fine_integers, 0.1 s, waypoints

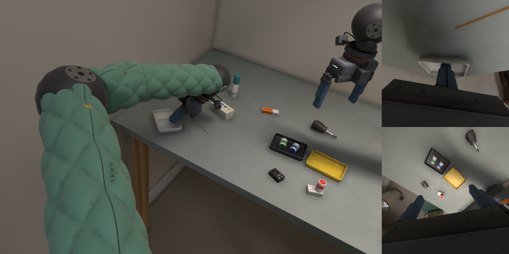R 641 -371 236, 0 0 -100, 0 -100 0, 110. L 915 -13 21, 20 55 -81, -94 34 0, 0. Camera 151 256 659, 71 -31 -64, -33 -94 10
64081,-37061,23636,-31404,13,36,11000,91501,-1251,2119,-14810,21170,4787,40

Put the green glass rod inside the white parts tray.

64089,-37136,23656,-31413,14,22,11000,91393,-1261,2114,-14896,21233,4649,1440
